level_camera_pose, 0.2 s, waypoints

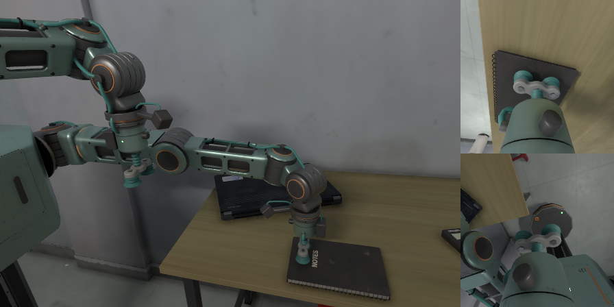R -190 238 493, 0 100 0, -30 0 -95, 40. L 139 499 557, -1 100 0, 31 0 95, 40. Camera 525, -3 38 92, 100 8 0
R453559373500600500470500405040 L535625389499600500531500595040

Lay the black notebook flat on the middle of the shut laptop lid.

L535628390500600500531500595000
